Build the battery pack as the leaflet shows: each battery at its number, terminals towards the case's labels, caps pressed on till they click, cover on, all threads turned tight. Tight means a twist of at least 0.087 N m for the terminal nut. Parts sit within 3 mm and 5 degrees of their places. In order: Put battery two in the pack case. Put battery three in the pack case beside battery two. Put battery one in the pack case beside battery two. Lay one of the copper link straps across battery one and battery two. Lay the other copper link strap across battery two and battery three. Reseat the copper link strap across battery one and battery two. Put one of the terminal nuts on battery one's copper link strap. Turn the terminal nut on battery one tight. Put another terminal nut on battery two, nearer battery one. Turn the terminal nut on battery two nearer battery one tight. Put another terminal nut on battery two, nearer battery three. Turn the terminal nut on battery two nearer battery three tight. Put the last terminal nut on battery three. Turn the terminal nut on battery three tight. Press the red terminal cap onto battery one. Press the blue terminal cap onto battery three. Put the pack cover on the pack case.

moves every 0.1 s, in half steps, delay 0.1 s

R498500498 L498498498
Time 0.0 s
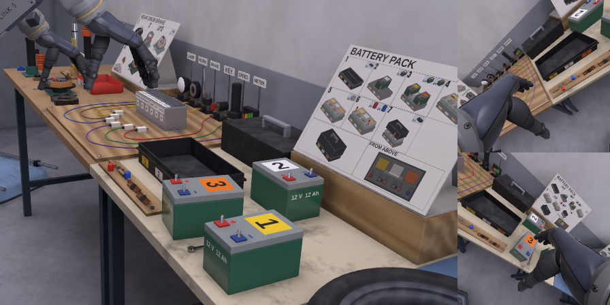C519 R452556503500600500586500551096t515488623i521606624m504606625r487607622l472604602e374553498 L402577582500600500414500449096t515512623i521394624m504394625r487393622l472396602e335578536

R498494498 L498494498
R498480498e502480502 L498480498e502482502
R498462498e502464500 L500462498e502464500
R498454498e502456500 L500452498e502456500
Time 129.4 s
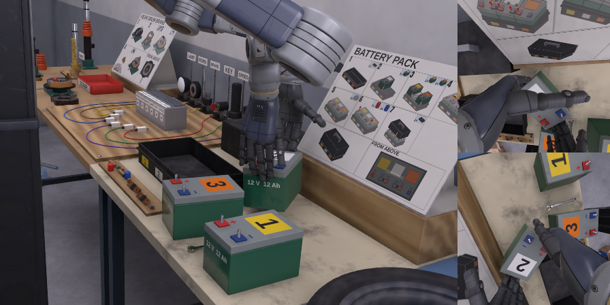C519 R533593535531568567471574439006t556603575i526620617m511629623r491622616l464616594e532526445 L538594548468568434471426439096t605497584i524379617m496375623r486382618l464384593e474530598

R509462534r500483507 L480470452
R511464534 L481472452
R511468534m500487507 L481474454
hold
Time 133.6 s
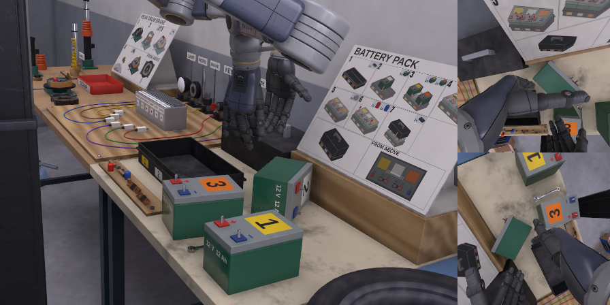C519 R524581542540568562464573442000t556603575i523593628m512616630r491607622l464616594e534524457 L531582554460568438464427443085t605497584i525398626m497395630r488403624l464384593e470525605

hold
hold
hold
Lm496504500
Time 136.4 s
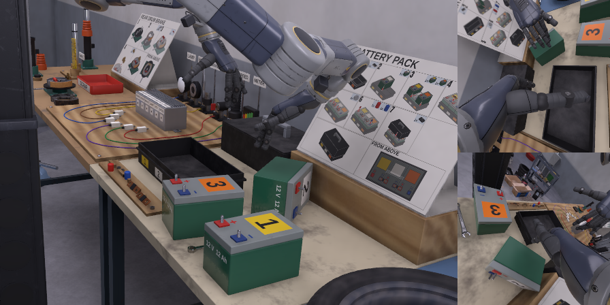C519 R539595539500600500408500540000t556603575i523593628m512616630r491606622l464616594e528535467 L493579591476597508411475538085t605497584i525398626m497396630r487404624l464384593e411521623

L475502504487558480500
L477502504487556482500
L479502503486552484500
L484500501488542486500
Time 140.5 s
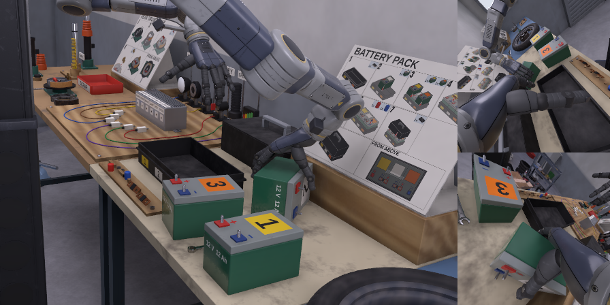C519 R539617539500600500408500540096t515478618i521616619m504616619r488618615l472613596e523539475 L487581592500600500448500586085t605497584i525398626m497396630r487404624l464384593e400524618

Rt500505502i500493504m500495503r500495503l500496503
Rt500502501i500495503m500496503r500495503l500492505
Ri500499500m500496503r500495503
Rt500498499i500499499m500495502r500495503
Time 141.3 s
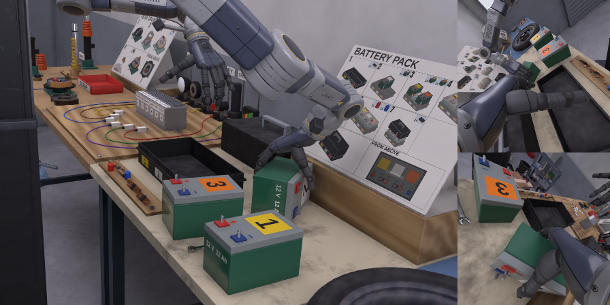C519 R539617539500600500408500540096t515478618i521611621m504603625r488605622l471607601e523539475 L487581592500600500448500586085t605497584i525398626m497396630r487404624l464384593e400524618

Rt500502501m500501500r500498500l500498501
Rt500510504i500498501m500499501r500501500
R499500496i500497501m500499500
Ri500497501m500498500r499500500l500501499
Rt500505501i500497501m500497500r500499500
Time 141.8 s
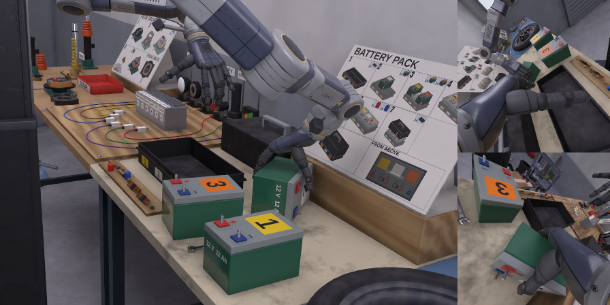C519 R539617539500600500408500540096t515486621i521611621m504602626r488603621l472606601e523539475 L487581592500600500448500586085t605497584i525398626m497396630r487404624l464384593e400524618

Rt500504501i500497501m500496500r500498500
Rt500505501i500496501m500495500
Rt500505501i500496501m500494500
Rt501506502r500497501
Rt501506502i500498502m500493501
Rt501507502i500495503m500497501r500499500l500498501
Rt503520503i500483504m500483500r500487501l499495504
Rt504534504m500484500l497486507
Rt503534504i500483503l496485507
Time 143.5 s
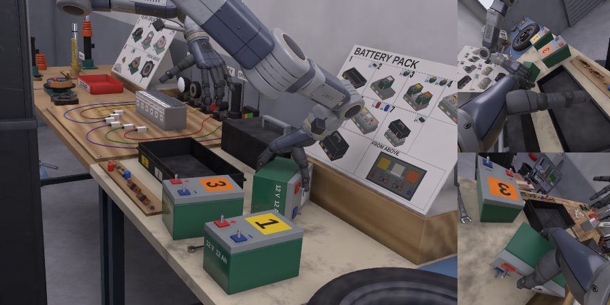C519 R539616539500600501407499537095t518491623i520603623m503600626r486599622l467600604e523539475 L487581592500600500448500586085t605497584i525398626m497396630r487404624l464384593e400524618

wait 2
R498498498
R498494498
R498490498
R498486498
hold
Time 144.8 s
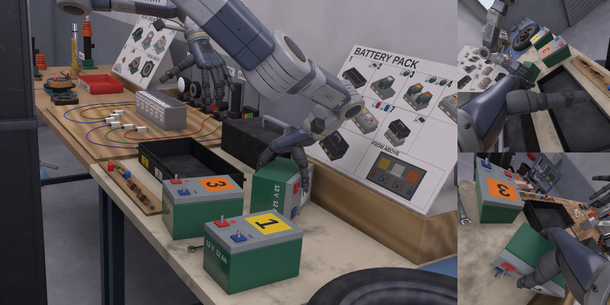C519 R539616539499600500408499538095t519492623i520604623m502600626r486599622l466599605e523539474 L487581592500600500448500586085t605497584i525398626m497396630r487404624l464384593e400524618

R500478500
hold
hold
R496482487e508496479
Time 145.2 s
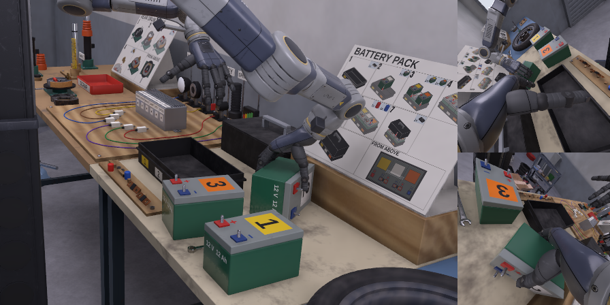C519 R539616538499600500408499539094t520492624i520603623m502599626r486598622l465597605e523539474 L487581592500600500448500586085t605497584i525398626m497396630r487404624l464384593e400524618

R494486473499506496500
R497492455498516498500
R501494443498524498500l500488503
R506494438498530498500l499487504
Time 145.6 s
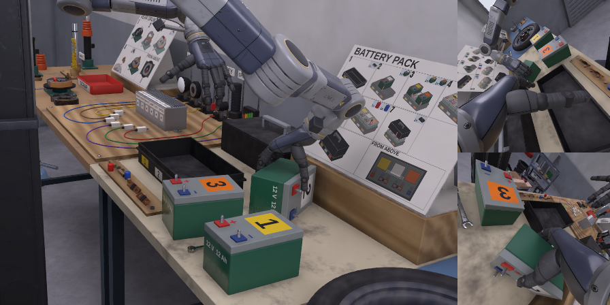C519 R538615535499600500410499544093t518493624i520603623m502599626r486598622l462596606e523541467 L487581593500600500448500586085t605497584i525398626m497396630r487404624l464384593e399524618

R511494443498536498500l499486504
R515494446498538498500
R519494448498538498500l499485504
R521494449498538498500e473514445
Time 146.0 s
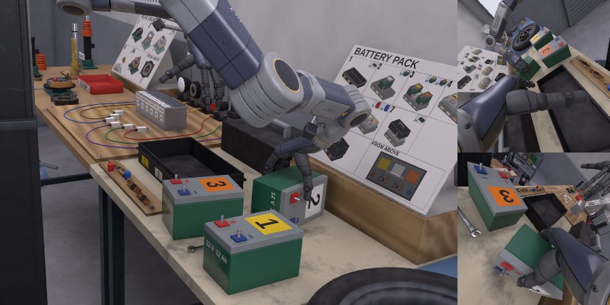C519 R541615523499600501425499567092t519494624i520603623m502599626r486598622l461595606e516547450 L487581592500600500448500586085t605497584i525398626m497396630r487404624l464384593e400524618

R521494449498538498500
R520494453498536500500
R519494459498530500500
R513500470498520500500
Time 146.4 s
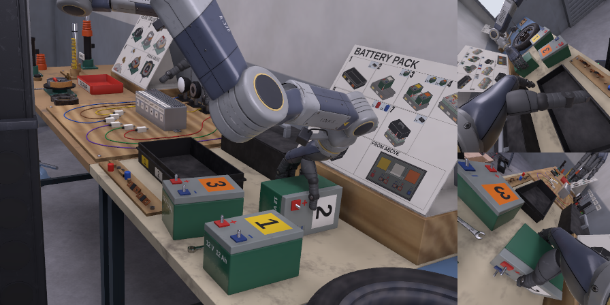C519 R545615516499600501443499582092t520494624i520603623m502599626r486597622l461595606e511550442 L487581592500600500448500586085t605497584i525398626m497396630r487404624l464384593e400524618

R508506479496512499500
hold
R502506490498504500500
hold
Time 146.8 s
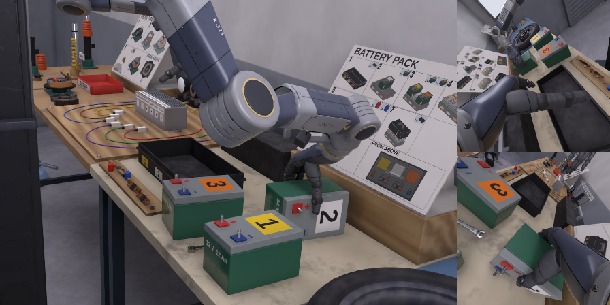C519 R547615513500600501450499587092t521494624i520603623m502599626r486597622l461595607e509551440 L487581592500600500448500586085t605497584i525398626m497396630r487404624l464384593e400524618

hold
R499500494498502500500
R499494496498500500500
R498490500494500497500
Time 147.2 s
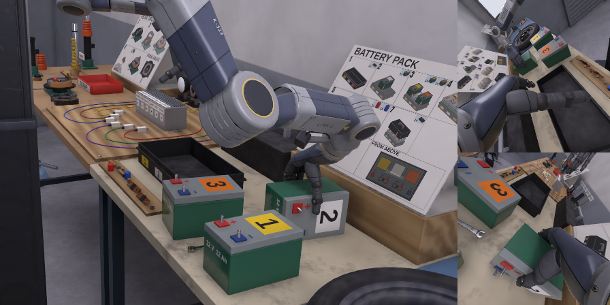C519 R547615513500600501450499587092t521494624i520603623m502599626r486597622l461594607e509551440 L487581592500600500448500586085t605497584i525398626m497396630r487404624l464384593e400524618

R495488505489502494500
R492486511483504493500
R489486516477502490500
R486486522475502490500
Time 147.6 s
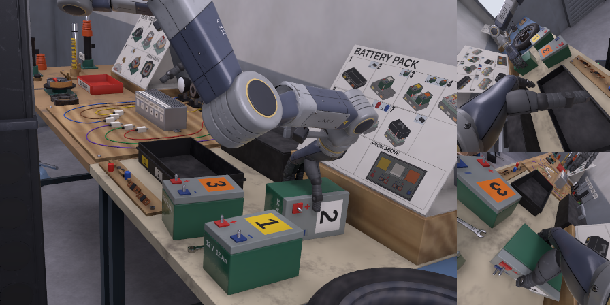C519 R547614513503600495450506586092t521493623i520601624m502598626r487596622l462592608e510550441 L487581592500600500448500586085t605497584i525398626m497396630r487404624l464384593e400524618

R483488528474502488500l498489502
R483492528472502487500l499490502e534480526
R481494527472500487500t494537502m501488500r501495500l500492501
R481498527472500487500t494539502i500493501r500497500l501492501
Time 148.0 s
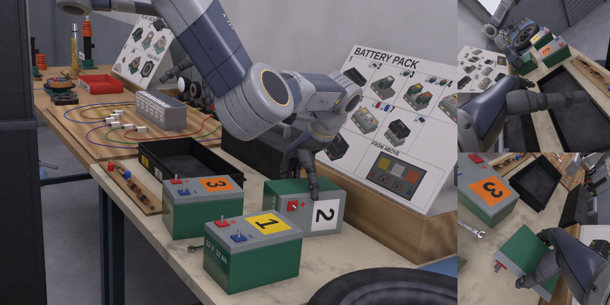C519 R546612517511597478452524584093t521490623i521600624m503597626r487594623l460584609e515547444 L487581592500600500448500586085t605497584i525398626m497396630r487404624l464384593e400524618

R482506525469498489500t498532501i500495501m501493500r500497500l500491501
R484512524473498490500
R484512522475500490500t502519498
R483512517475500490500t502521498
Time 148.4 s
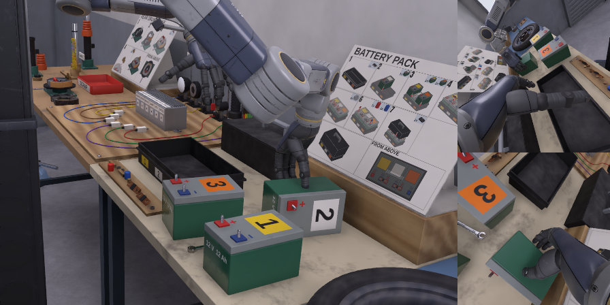C519 R544610522520589459455546577060t516515626i521592626m504587626r487589623l460574611e521543454 L487581592500600500448500586085t605497584i525398626m497396630r487404624l464384593e400524618

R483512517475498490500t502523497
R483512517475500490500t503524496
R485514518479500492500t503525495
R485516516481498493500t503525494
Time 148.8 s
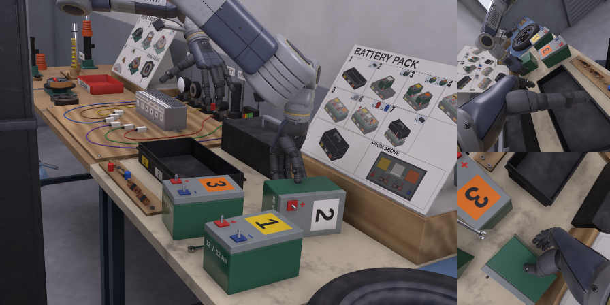C519 R542610526526578443460563567050t517524626i521592626m504587626r487589623l460572611e524539466 L487581592500600500448500586085t605497584i525398626m497396630r487404624l464384593e400524618

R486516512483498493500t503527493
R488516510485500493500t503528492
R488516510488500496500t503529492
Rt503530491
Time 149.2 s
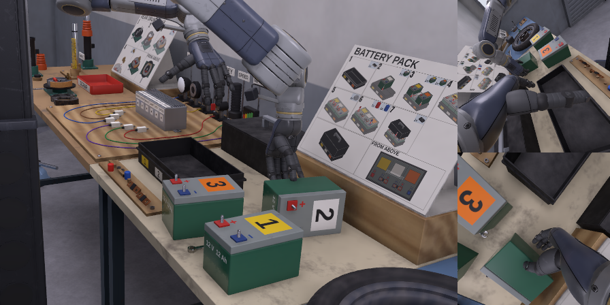C519 R541611528531567433465574557048t519527626i521592626m504587626r487589623l460572611e524537477 L487581592500600500448500586085t605497584i525398626m497396630r487404624l464384593e400524618

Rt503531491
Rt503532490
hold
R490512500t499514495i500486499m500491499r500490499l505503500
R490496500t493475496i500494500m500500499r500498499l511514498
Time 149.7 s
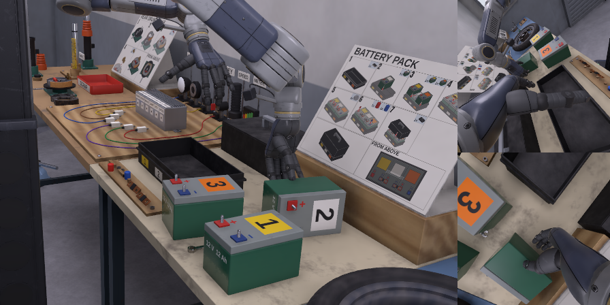C519 R541611529532565431465576555046t520528627i521592626m504587626r487589623l460572611e523536480 L487581592500600500448500586085t605497584i525398626m497396630r487404624l464384593e400524618

R490476500t492462494i500505499m500510499r500509499l511521496
R494452497t494449493i500520500m500521500r500521500l507524493e516484488
R497432493t499467494i500524496m500524498r500522498l502519492 L499498496500498500500
R499420494t502483494i500520493m500520495r500518496l501518490 L501498492504488503500
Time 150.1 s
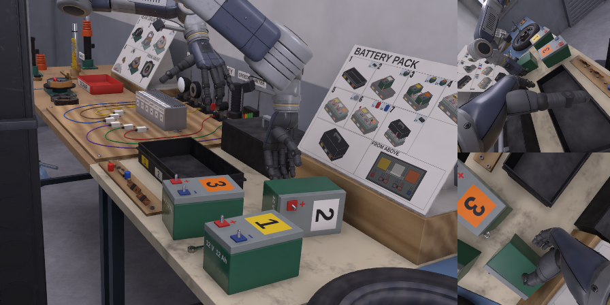C519 R540605530531566431465575556084t513495623i521594626m504594625r487595622l471593607e525535478 L487581592500600500448500586085t605497584i525398626m497396630r487404624l464384593e400524618

R499416494498504500500t502495497i500511494m500514495r500513495l500513492 L504498488507476505500e499490504
R505428493500524498500t501499499i500508495r500508496 L508498487509460510500e503486507
R510448491501544496500i500503498 L513498484512448514500
R514474488503558494500l500501499 L515498480514440516500
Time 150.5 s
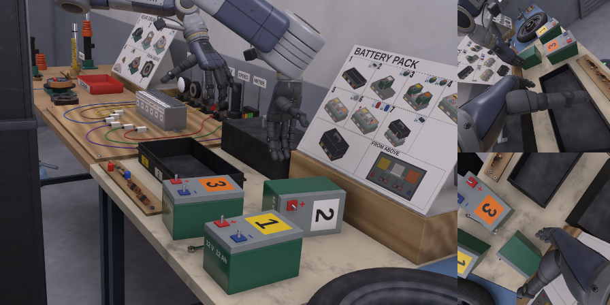C519 R540588529527566430470575559096t515478617i521614619m504615621r487614617l472611597e529530475 L488581591495600504434494575085t605497584i525398626m497396630r487404624l464384593e399523618

R517494485503568492500 L518498479511434518500
R517502483503572494500e501506484 L518498479509432520500
R517504483503572494500e501506482 L517498481509432520500
R519502483503572494500e498510477 L519498483507432521500
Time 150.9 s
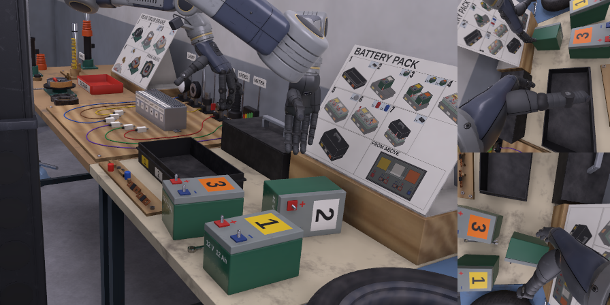C519 R542585527493567426504574567096t515479618i521615619m504615620r487615616l472612596e530531472 L491581587478597506409477535085t605497584i525398626m497396630r487404624l464384593e406523621

R517504483505572497500e494514475 L517498483502432523500
R515504480504572499500e492514472 L517498485498432522500
R514502478502572498500 L516500486496432522500
R514502478503572496500 L514500486494432521500
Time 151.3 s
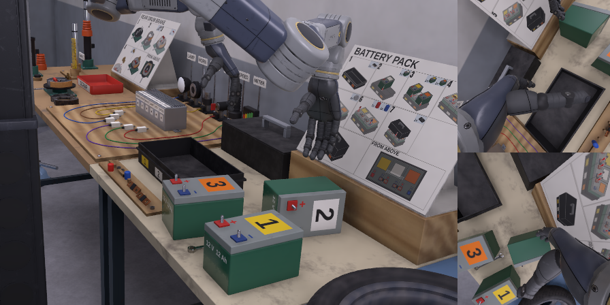C519 R545586524457569442541572556096t515479618i521615619m504615620r487615616l472612596e529534466 L495580584462592492409461486085t605497584i525398626m497396630r487404624l464384593e421527621

R514502478503572496500 L512500486491432521500
R512502478501572496500 L512500486489434518500
R509504479501572496500 L510500487487434518500e529522484
R509504479501572496500e481522470 L510500487483434515500e517522483
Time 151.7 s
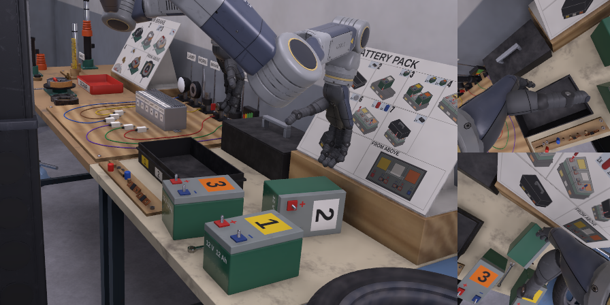C519 R548587521435571474567570526096t515479618i521615619m504615620r487615616l472612596e525539459 L498580580459584465434446447085t605497584i525398626m497396630r487404624l464384593e430533617

R510502477500572498500e478520472 L510500487482434513500e506526479
R508502477498572498500e474524475 L508500487480432511500e494530477
R506504479499572496500 L506500487479432507500e484534473
R505502481499572496500 L504500487479434505500
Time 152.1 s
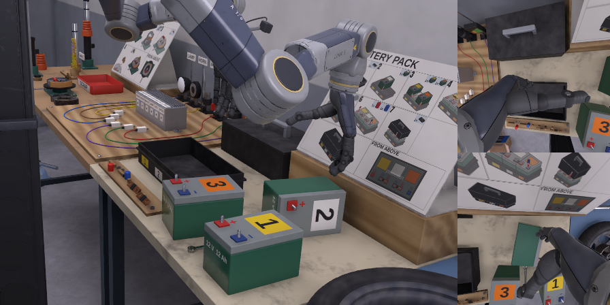C519 R550587517433573512572568486096t515479618i521615619m504615620r487615616l472612596e519545452 L501580576477573436473432432085t605497584i525398626m497396630r487404624l464384593e432539613

R503502480498572498500 L507500483479434503500
R503504480498572498500 L512502476480438501500
R503504480498570498500 L522506467482444499500e486536459
R503502484496566497500 L536508451488462500500e515522472
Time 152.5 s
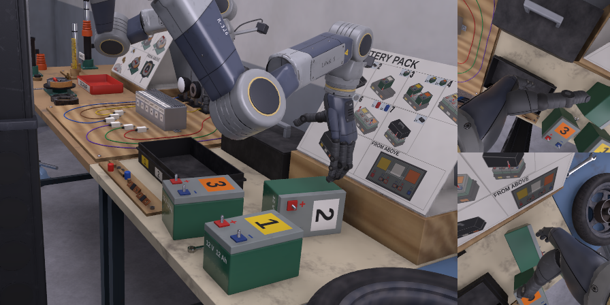C519 R552588515451575544555566449096t515479618i521615619m504615620r487615616l472612596e510551449 L505580572512561422508421439085t605497584i525398626m497396630r487404624l464384593e426548604

R502502486496560497500 L549510439494480499500e543510485
R502502488498544500500 L555512434498492500500e558502491
R501502492500528500500 L557510434e566494495
R500500498500514500500 L555510434e568490493
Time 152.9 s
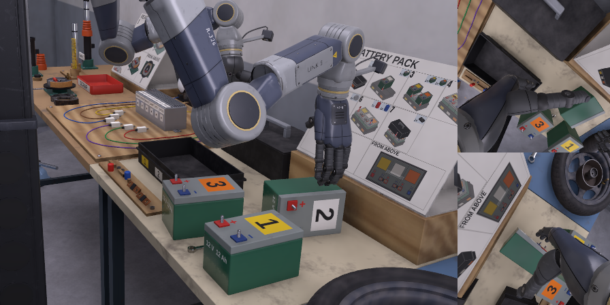C519 R554589512475577559529564429096t515479618i521614619m504615620r487615616l472612596e504556449 L516582560527556422519417447085t605497584i525398626m497396630r487404624l464384593e433551600

L555510434e568490491
L555510434e569488487
L555510434e570484481
L555510434e569482477
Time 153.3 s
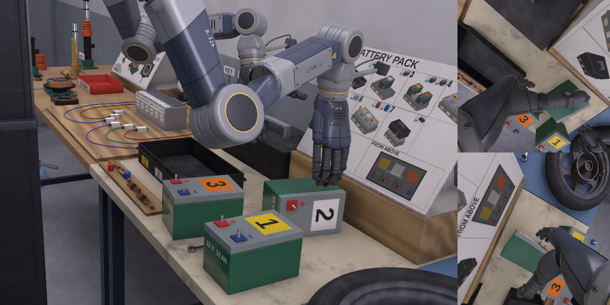C519 R554589512479577561524564427096t515479618i521614619m504615620r487615616l472612596e504556450 L529584545527556422519417447085t605497584i525398626m497396630r487404624l464384593e449549598

R496500497 L553510434e567480473
L553510438e564480468
L548508443e558480467
L538506456
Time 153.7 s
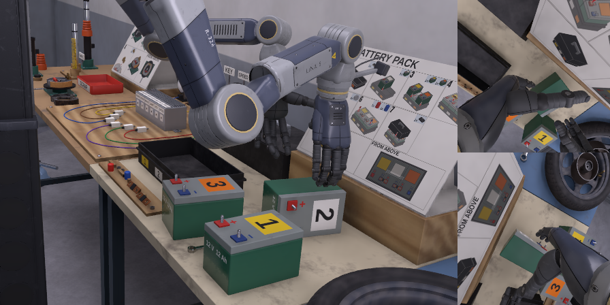C519 R554589512479577561525564427096t515479618i521614619m504615620r487615616l472612596e503556449 L542587531527556422519417447085t605497584i525398626m497396630r487404624l464384593e464545592

L525504472
L510500487
R498498502
hold
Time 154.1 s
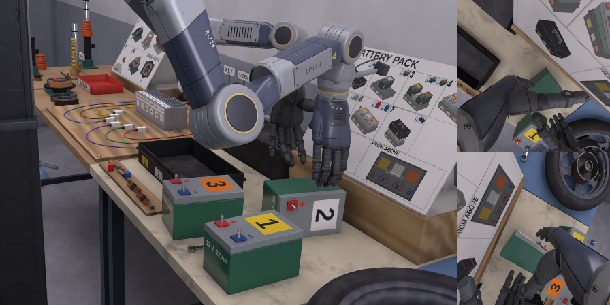C519 R554589512479577561525564428096t515479618i521614619m504615620r487615616l472612596e503556449 L548588524527556422519417447085t605497584i525398626m497396630r487404624l464384593e471542587

L496500501
hold
hold
hold
R498498502 L498500502
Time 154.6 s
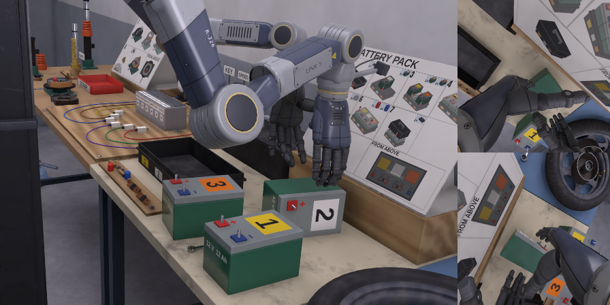C519 R554589512479577561525564428096t515479618i521614619m504615620r487615616l472612596e504556450 L548588524527556422519417447085t605497584i525398626m497396630r487404624l464384593e471542587

hold
hold
hold
Lt500461499i501473486m506455477r495452473l497494493
Lt484426495i502458471m503454476
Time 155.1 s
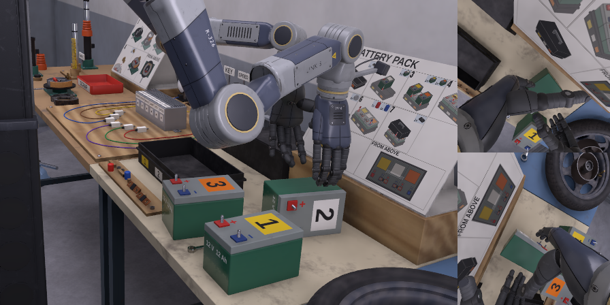C519 R554589512479577561525564427096t515479618i521614619m504615620r487615616l472612596e504556450 L548588524527556422519417447085t605496584i525398625m497395630r487403624l464384593e471542587

Lt455408491i501464474m506466480
Li500483484m505490492r498489490
Li500495494m504494494l499497496
Lt483488497i500496495
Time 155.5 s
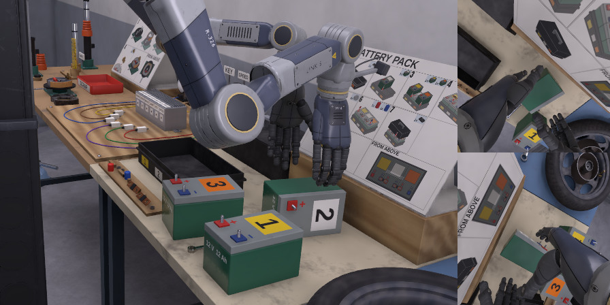C519 R554589512479577561525564427096t515479618i521614619m504615620r487615616l472612596e504556450 L548588524527556422519417447034t568404576i526360601m503350607r482355597l461380589e471542587

Lt492495498i501496496m501499498
Lt494497500m500500499
Li500497497
Li498511511m499500500r502510510l502503504
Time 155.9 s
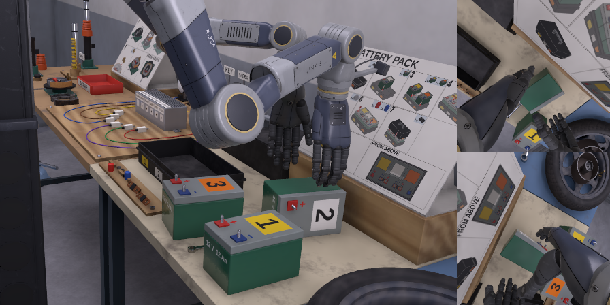C519 R554589512479577561525564428096t515479618i521614619m504615620r487615616l472612596e504556450 L548588524527556422519417447028t557397574i527357598m504351607r482355597l461380589e471542587

Li497509509m499507507r503513513
Li497510510m499510509r503513512
Li497511509m500510508r503515511l501502502
Li498512508m500507506r502515510
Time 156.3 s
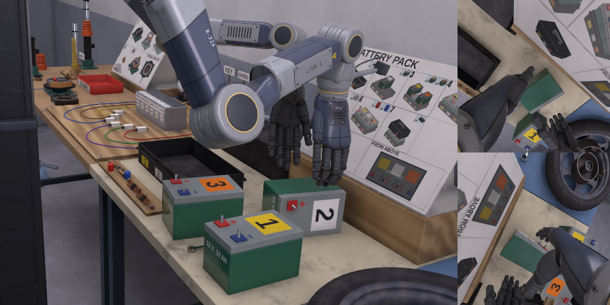C519 R554589512479577561525564427096t515479618i521614619m504615620r487615616l472612596e504556450 L548588524527556422519417447018t556396575i524369610m503359615r485368610l463383592e471542587

Li499511507m500507505r501513507
Li500508505m500507504r500509504
Li500507504m500502501r500505502
Li499507504m500503501r500506501
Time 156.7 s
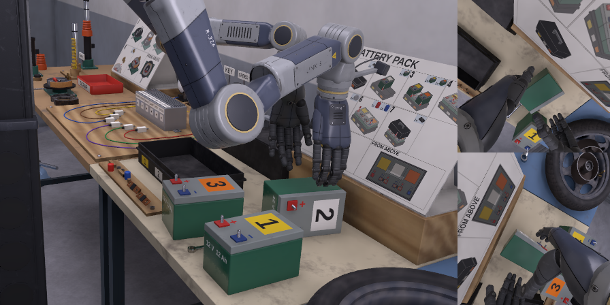C519 R554589512479577561525564428096t515479618i521615619m504615620r487615616l472612596e504556450 L548588524527556422519417447007t556396575i522381618m504368621r487384619l463384593e471542587

Li499507503m500505502r501505501
Lm500505502r500504501
Lm500505502
Lm500505501r500501500
Rt505503501i500502499 Li500501501m500505501
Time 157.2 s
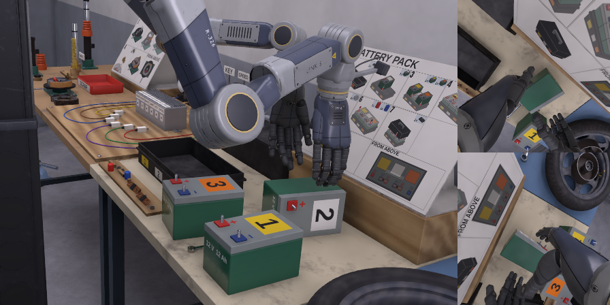C519 R554589512479577561525564428096t515479618i521615619m504615620r487615616l472612596e504556450 L548588524527556422519417447000t556396575i521390622m504374623r487390621l463384593e471542587

Rt534525504i501510495m500506499r500503499 Lm500505501
Rt559557494i503516490m500518496r499511496l498502498 Li500500501m500506501
Rt556587474i505523482m500527490r497516492l494505496 Lm500506501
Rt518597455i504518484m500530484r496521488l491507493 Lm500506501
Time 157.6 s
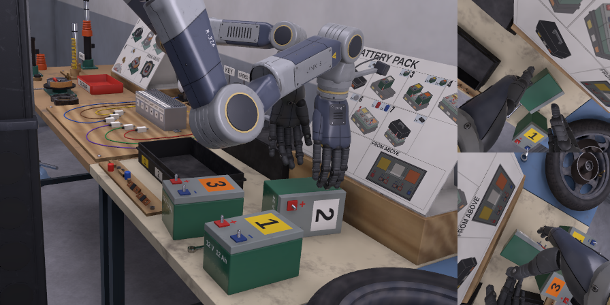C519 R554589512479577561525564428096t561513620i523627612m504627618r487622614l471613595e504556450 L548588524527556422519417447000t556396575i521390623m504381625r487390621l463384593e471542587

Rt485575461m500520486r496516488l491508491 Lm500506500
Rt475541477i501506494r498510491 Lm500505500
Rt485514493m501503497r499506493 Lm500504500
Rt491504499 Lm500502500
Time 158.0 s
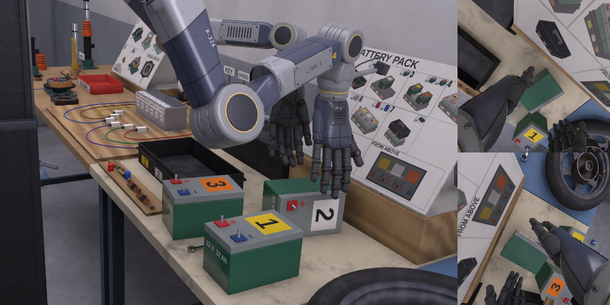C519 R554589512479577561525564427031t561601575i526643597m504652603r483641601l461622586e504556450 L548588524527556422519417447000t556396575i521391623m504388625r487390621l463384593e471542587

Ri498495507m500487512r502487511l502495506
Rt497501500i497495506m499486513r503487512
Ri497495506m499486512r503486511l502495506
Ri498494506m500484510r502485509l501497503
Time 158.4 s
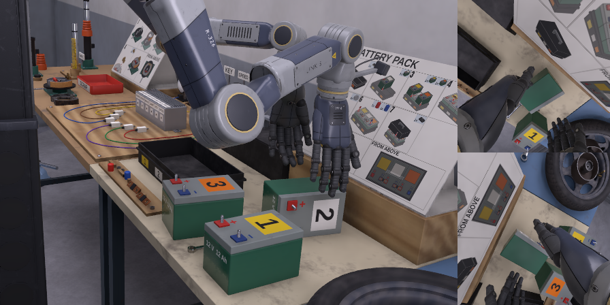C519 R554589512479577561525564427022t555603575i524639602m504641613r485632609l462618591e504556450 L548588524527556422519417447000t556396575i521391623m504390625r487390621l463384593e471542587

Ri499493506m500485509r502484509
Ri499491508m500487507r501485508
Ri500493506m500490504r501489505
Ri500494505
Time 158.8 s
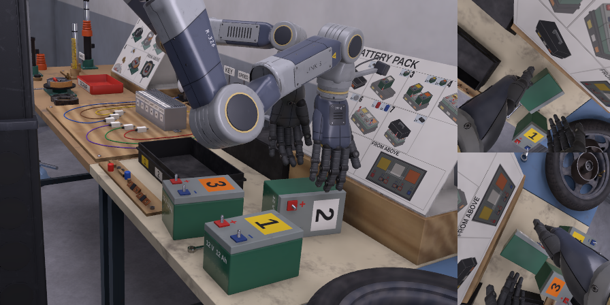C519 R554589512479577561525564428010t555603575i523631610m504625624r487614619l463616593e504556450 L548588524527556422519417447000t556396575i521391623m504390625r487390621l463384593e471542587

Ri499490507m500495501
Ri499489507m500495500
Ri499489507m500495500
Ri499489506m500495500
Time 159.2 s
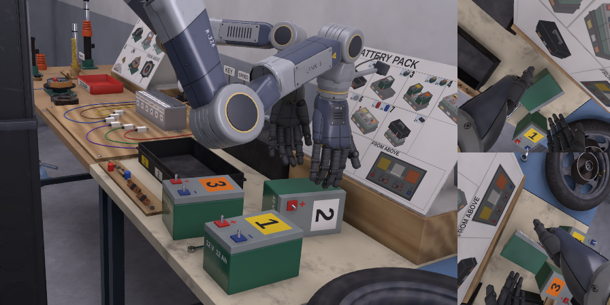C519 R554589512479577561525564428000t555603575i522620618m504617625r487610621l463616593e504556450 L548588524527556422519417447000t556396575i521391623m504390625r487390621l463384593e471542587

Rm500494500
R496506501 L496506501
R496518501 L496522501
R496528501 L496540501
